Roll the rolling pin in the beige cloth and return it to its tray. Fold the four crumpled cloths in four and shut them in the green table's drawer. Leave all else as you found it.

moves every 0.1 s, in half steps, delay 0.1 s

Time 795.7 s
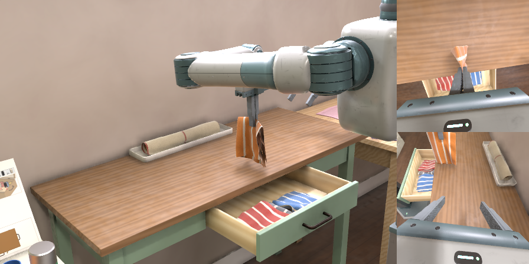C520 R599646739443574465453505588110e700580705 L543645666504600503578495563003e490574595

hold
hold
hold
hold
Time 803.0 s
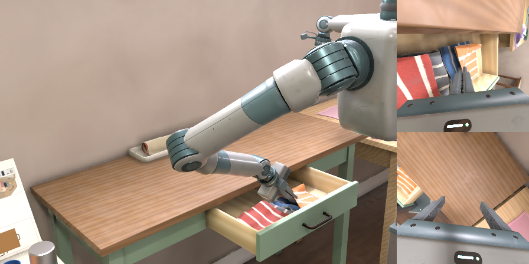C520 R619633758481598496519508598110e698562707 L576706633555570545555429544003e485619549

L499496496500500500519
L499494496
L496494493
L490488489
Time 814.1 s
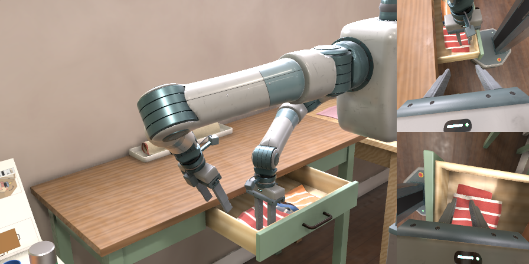C520 R544713592500600500437500578039e589616658 L506672568536588530563501422080e480568476

R504504501
hold
R503504501500500500497
R502502499
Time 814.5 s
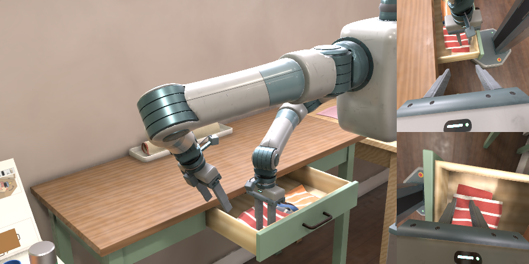C520 R544713592500600500437500578039e589617658 L506672568536588530563501422080e480568476

R502504499500500500495
hold
R502502499
R502502499
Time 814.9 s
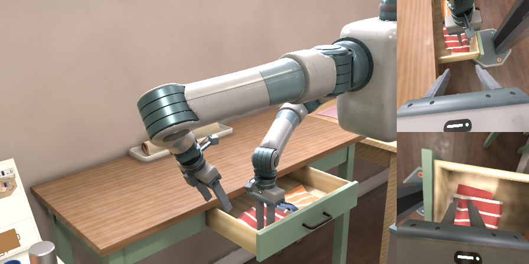C520 R544714592500600500437500578031e589617657 L506672568536588530563501422080e480568476

R502502499500500500494
hold
R503500501
hold
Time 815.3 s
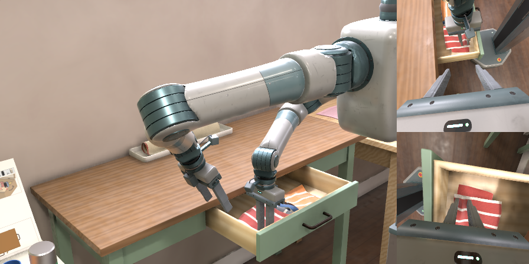C520 R544714592501600500437500578026e589617657 L506672568536588530563501422080e480568476

R503502501501500502493
hold
hold
R503500501
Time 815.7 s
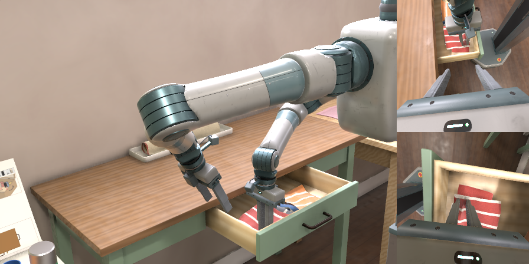C520 R544714592500600501437500578019e589617657 L506672568536588530563501422080e480568476

R503500501500500500493
R503502501
hold
hold
R503500501500500500496
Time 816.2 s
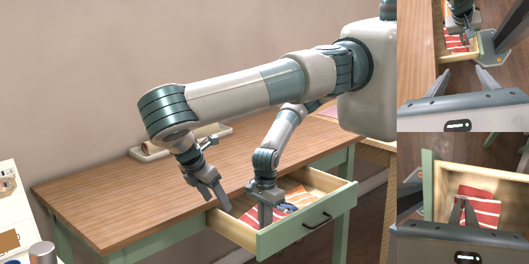C520 R544714592500600500437500578012e589617657 L506672568536588530563501422080e480568476

hold
R503502501
hold
R503502501501500502495
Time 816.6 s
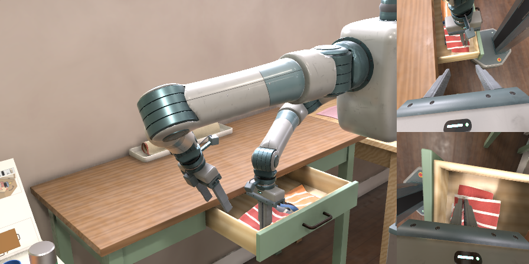C520 R544714592501600500437500578006e589617657 L506672568536588530563501422080e480568476

hold
hold
hold
R503502501500500500500
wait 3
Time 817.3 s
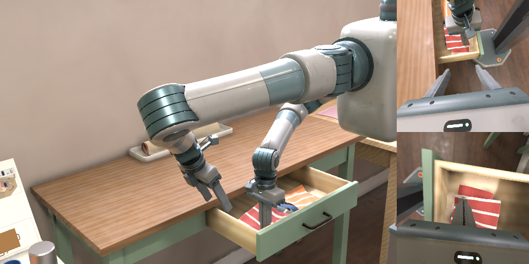C520 R544714592500600500437500578002e589617657 L506672568536588530563501422080e480568476

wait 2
R502492506497500505500 L508500504499500503492
R503480510494500508500 L514502510496500506475
R503464516490500514500 L525506517492500509500
R504452520485500518500 L531508525489500512494
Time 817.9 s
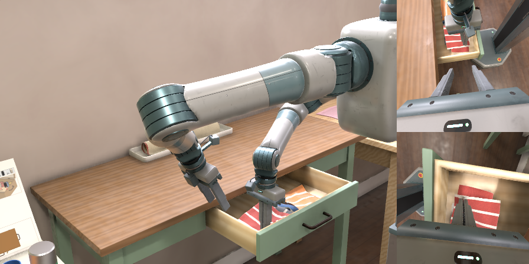C520 R544714592499600499437500578002e590617659 L506672569535589530563501422055e479568476

R507450521483500520500 L538510527487500513500
R507458523482500523500 L542512531489500512500
R509466522482500523500 L545514529491500511500
R507472523480500523500 L545514529492500509497
